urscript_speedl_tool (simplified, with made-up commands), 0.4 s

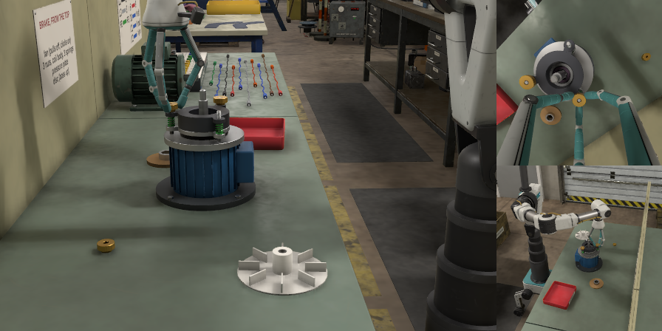R -152 284 1195, 0 100 0, -93 0 -36, 23, tips 0 -19 199, 16 9 200, -15 9 200. Base. Camera 466, 0 32 95, 100 1 0

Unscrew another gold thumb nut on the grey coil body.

speedl(in_tool([0.000, 0.001, -0.002, -0.01, -0.01, 2.11]), a=5)
rq_move(212)
set_thumb([0.000, -0.008, 0.001])
set_index([0.010, 0.006, -0.001])
set_middle([-0.010, 0.004, -0.001])
set_base([0.000, 0.000, 0.000])
